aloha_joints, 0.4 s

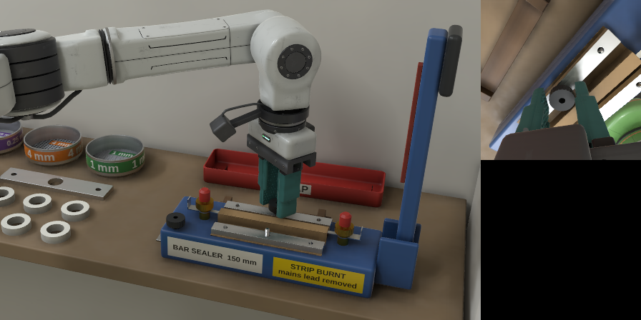R joints 6 81 82 64 -78 -93 -18, 785 -394 79, 0 0 -100, -77 -64 0, 31. Torso joints 305. Camera -92 -416 618, 88 8 -48, 10 -99 3
[0.109, 1.411, 1.423, 1.111, -1.359, -1.626, -0.321, 0.33, 0.305]

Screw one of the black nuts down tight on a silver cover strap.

[0.114, 1.393, 1.388, 1.112, -1.325, -1.653, -1.224, 0.33, 0.304]
